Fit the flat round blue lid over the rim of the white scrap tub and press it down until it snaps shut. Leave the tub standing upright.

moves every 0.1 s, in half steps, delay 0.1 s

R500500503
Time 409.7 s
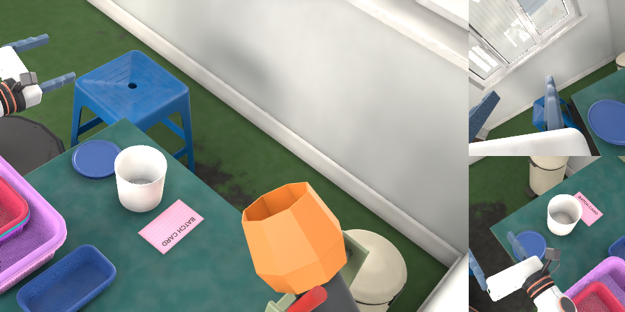C548 R443712484574507567563529428096e355672477

R503500503
R509502503500504503500
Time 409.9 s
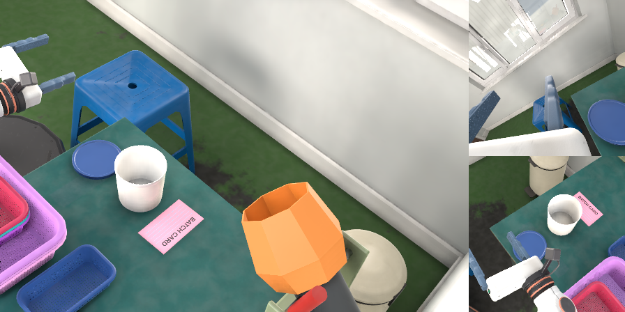C548 R443712484574507567563529428096e355672477

R516506501503510508500
R527510501506514511500
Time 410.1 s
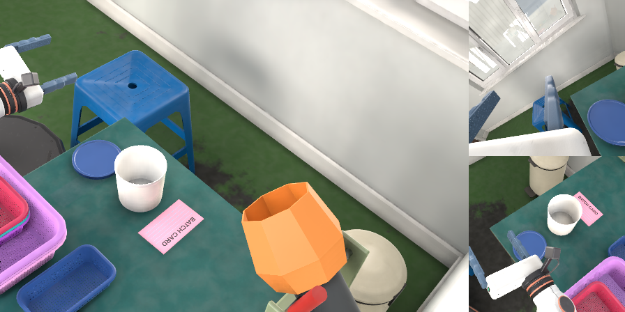C548 R445712484575508565560530426096e355672478

R538512498507520515500
R547516495510526521500
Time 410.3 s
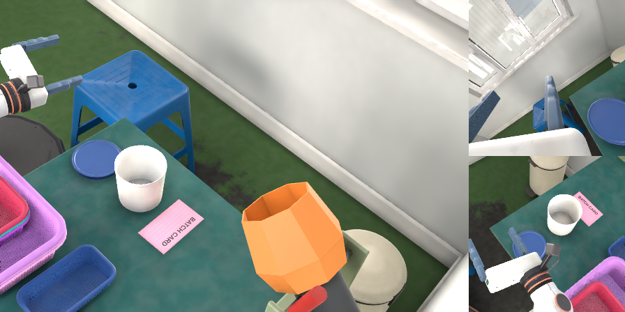C548 R448714484579510561554535424096e355673478

R551518493513532524500
R555518489518538525500
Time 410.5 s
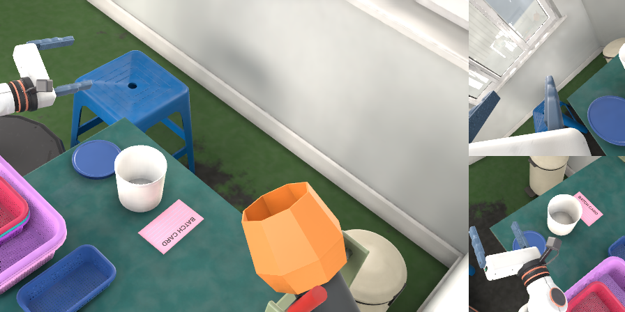C548 R454716483584514552542543420096e355674480

R555518483523544528500
R552518480528550529500
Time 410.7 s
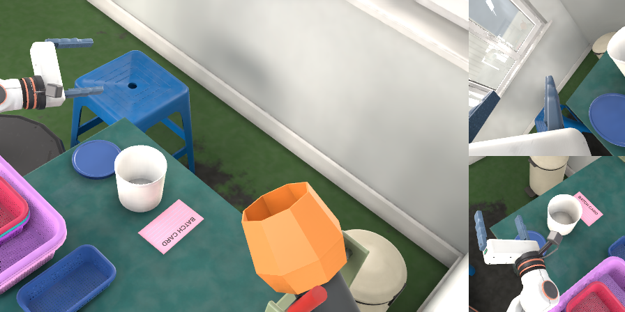C548 R460718482590519540525553419096e355676481

R546516478530554529500
R538514475535556527500
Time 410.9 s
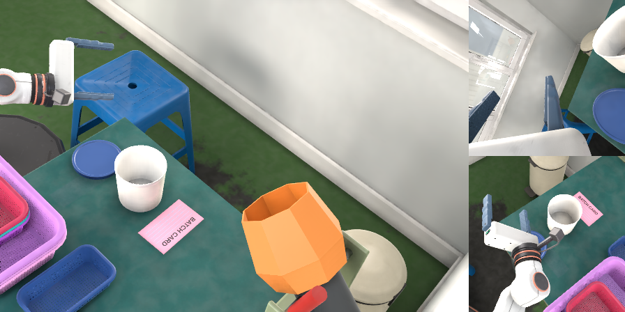C548 R466720479593526525503564423096e356678484

R529510475536558526500
R516508477537562524500
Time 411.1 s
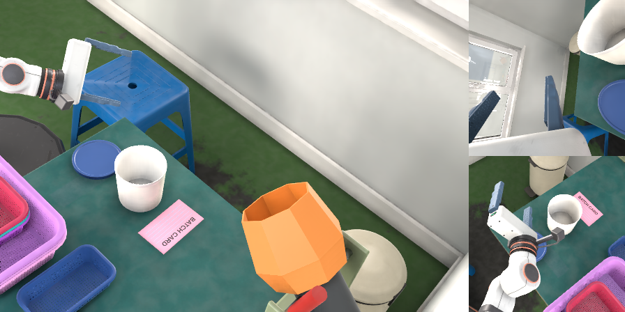C548 R470721476594534508480573434096e357680486

R504508479540564522500
R495506485540562519500
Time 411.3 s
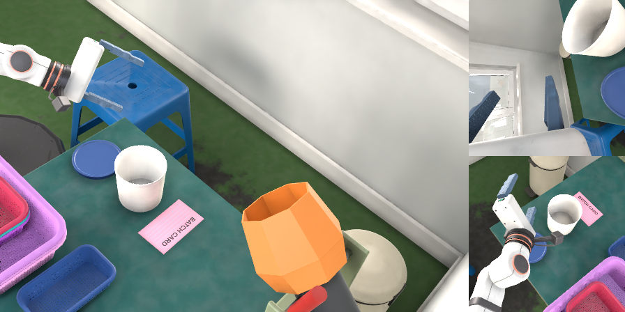C548 R471722473590542492459578454096e357682489

R486502489539562517500
R474500492537562516500
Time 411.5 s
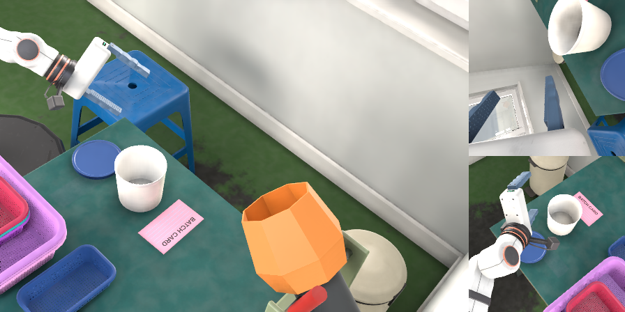C548 R470723471583551478445581478096e358684492

R467500497533558515500
R463498504530552512500
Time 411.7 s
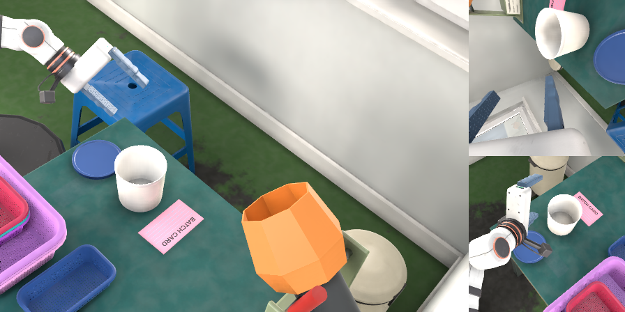C548 R467723470574559468438578503096e359685495

R461496507526548511500
R462496508523544511500
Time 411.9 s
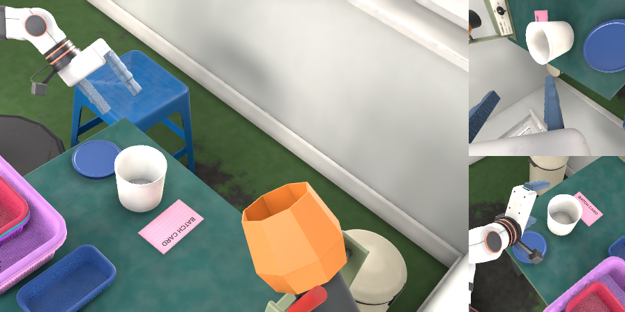C548 R462723471565566462438574524096e360687497

R466498509519536509500
R472498509514528508500
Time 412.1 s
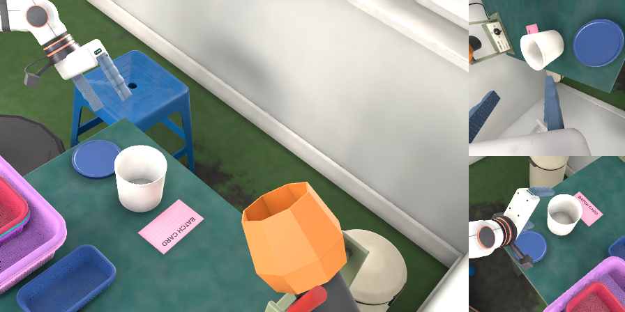C548 R458722472556572459440569540096e361688499

R479498508510520507500
R486496506504512504500
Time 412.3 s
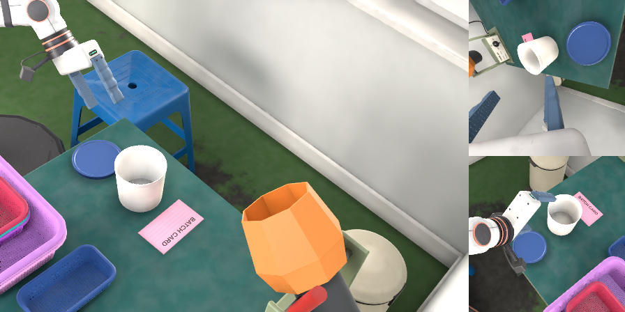C548 R456722472550575457443566549096e362688501

R493498504500506503500
hold
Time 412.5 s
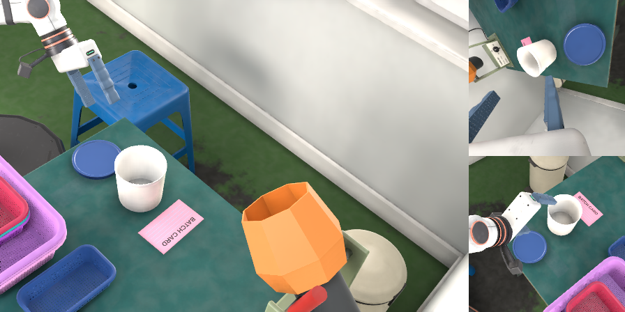C548 R454722473548576456444564552096e362689501

hold
hold
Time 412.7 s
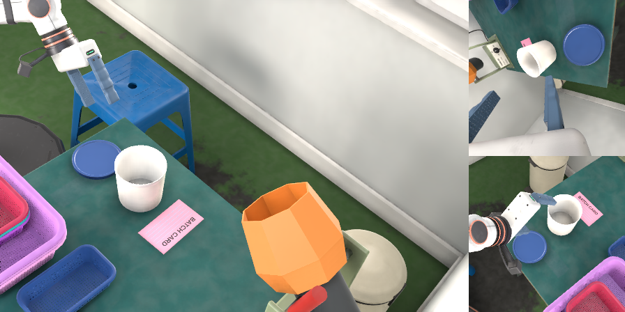C548 R454722473547577456444564552096e362689502

hold
hold
R500498503
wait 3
R500506503e500506497
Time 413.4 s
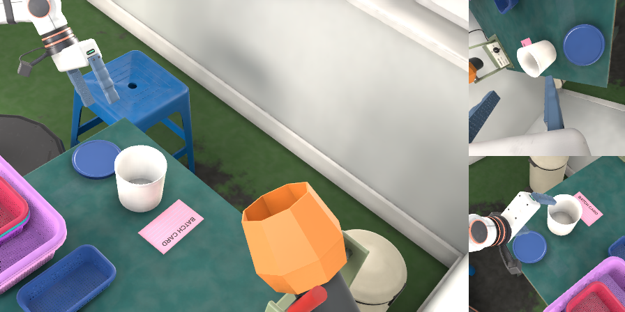C548 R454722473547577456444564552096e362689502

R500520503e500520497
R500536503e500534497
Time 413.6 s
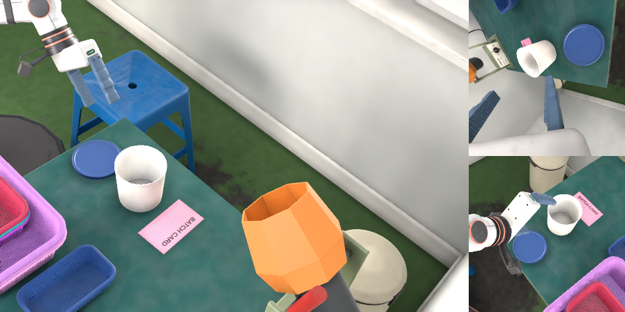C548 R454722473547577456444564552096e362689502

R500546500e499540499
R500548500e499540499
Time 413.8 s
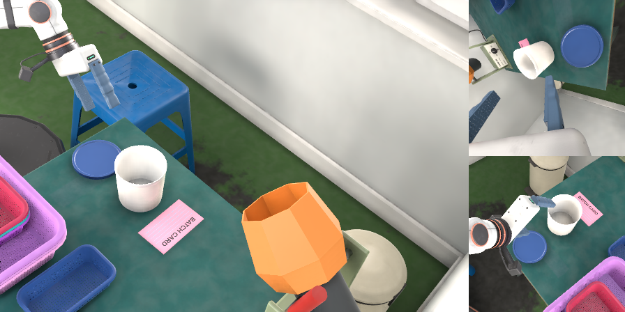C548 R454727473547577456444564552096e362693502

R500544503e500540500
R500540503e499540499
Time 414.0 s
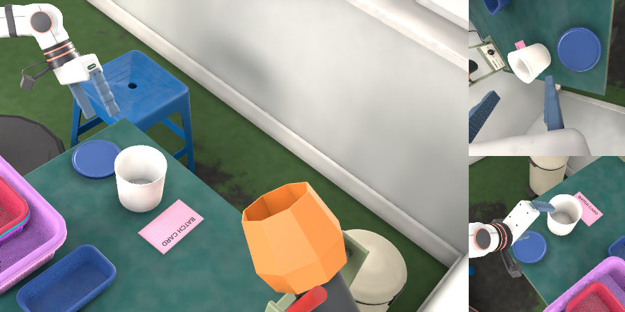C548 R454732473547577456444564552096e362698503

R500532503e500538494
R499518501e500530492
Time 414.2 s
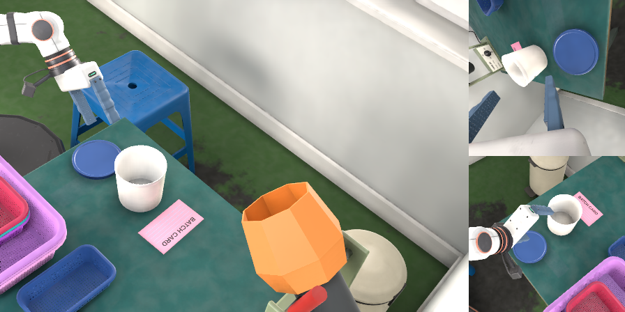C548 R454737473547577456444564552096e362703503

hold
hold
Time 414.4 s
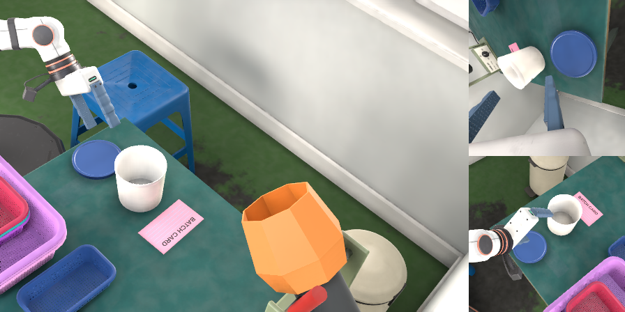C548 R454739473547577456444564552096e362706502

hold
hold
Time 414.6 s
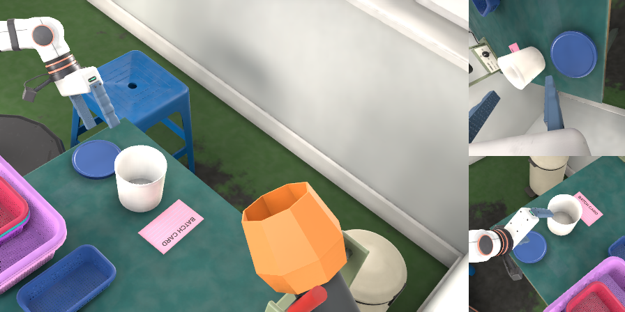C548 R454739473547577456444564552096e362706502

R503502500500500500460
R513510493501500501460
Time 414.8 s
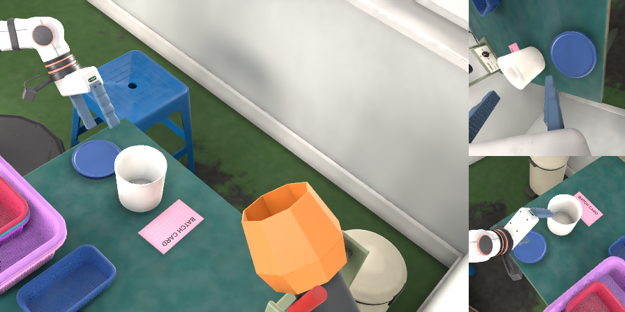C548 R454739473547577456444564552096e362706502

R521518484503500503460
R524520481503500503460
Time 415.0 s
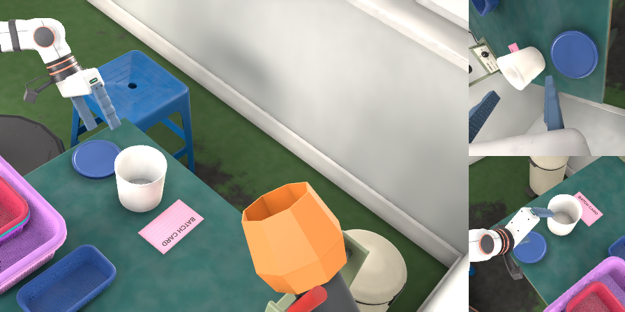C548 R455740472547577457444564552094e364706502

R524520481503500503460
R522520482503500503460
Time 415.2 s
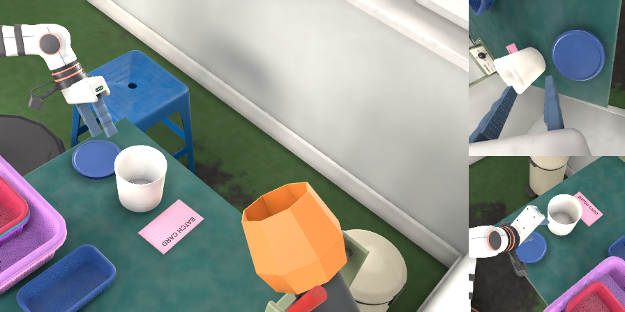C548 R458743470546578458443562553054e367706500

R521522481503500503461
R521524481
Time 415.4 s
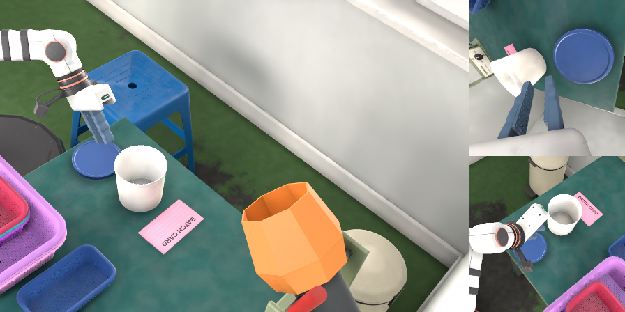C548 R461745467544580459442561554014e370706500

R519524483501500501500
R519524485503500503500
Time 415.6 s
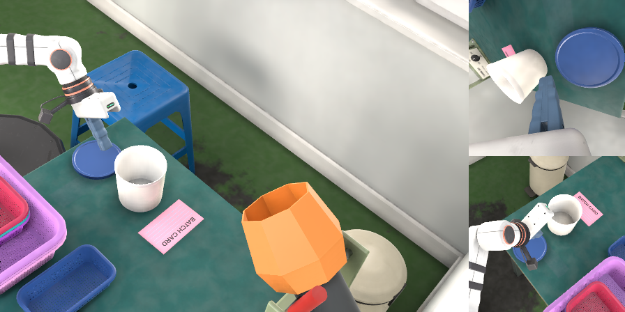C548 R463748465544580459441560555000e373705499

R519526485
R517526485501500501500
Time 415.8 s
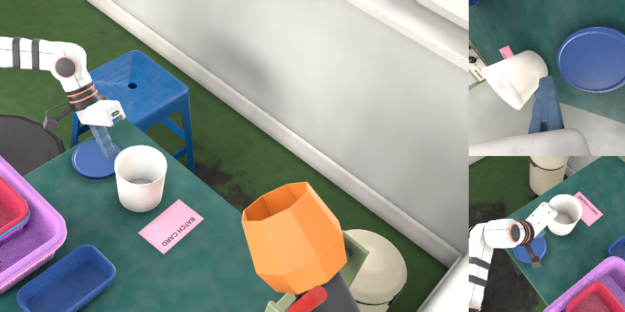C548 R466751463543581461440558556000e376705499

R514526488501500501500
R511524491
